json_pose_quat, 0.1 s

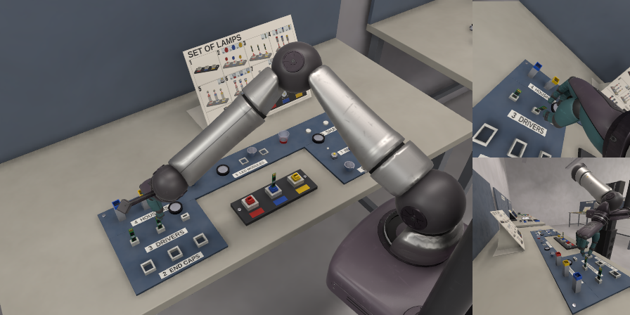R 587 285 84, 0 0 -100, 99 -15 0, 8, tips 15 30 124, 15 63 125, 6 43 74, -10 41 66, -21 39 59. Camera -89 574 962, 55 -46 -70, -67 -75 -3
{"arm": {"position": [0.587, 0.285, 0.084], "rotation": [0.001, 0.759, 0.652, -0.001], "gripper": 0.008, "thumb": [0.015, 0.030, 0.124], "index": [0.015, 0.063, 0.125], "middle": [0.006, 0.043, 0.074], "ring": [-0.010, 0.041, 0.066], "little": [-0.021, 0.039, 0.059]}}

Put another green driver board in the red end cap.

{"arm": {"position": [0.588, 0.287, 0.082], "rotation": [0.001, 0.758, 0.652, 0.002], "gripper": 0.009, "index": [0.015, 0.064, 0.125]}}
